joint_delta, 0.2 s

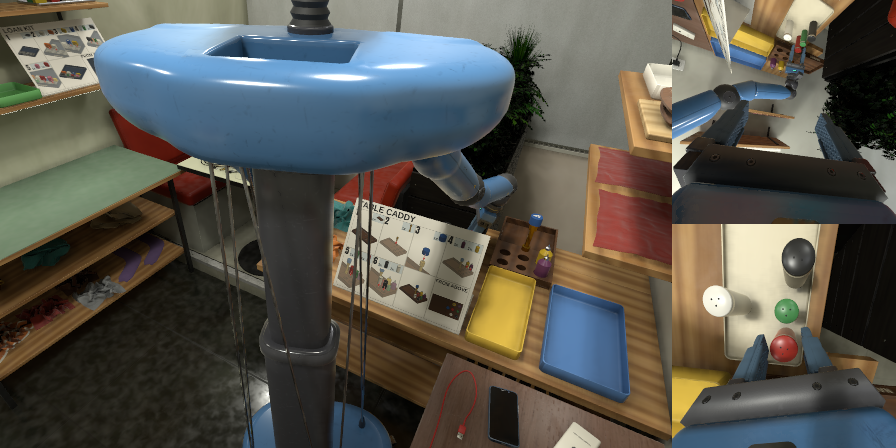R joints 36 43 36 14 -87 57, 554 -489 72, 2 28 -96, 100 -8 0, 47. L joints -14 31 109 60 -106 -41, 511 -86 437, -3 -85 -53, 100 -4 0, 94. Torso joints 846. Base. Camera -708 -158 915, 82 12 -56, 16 -99 2

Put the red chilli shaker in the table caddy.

R500500499500502500500 B500500500
